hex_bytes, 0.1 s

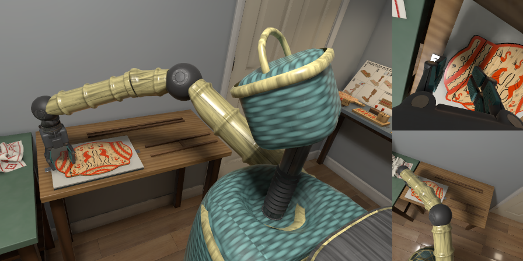R -439 701 808, 6 100 4, 81 -8 59, 59. Base. Camera 1516, 6 53 85, 99 -12 0

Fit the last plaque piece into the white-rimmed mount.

80380979D800800800794800800800
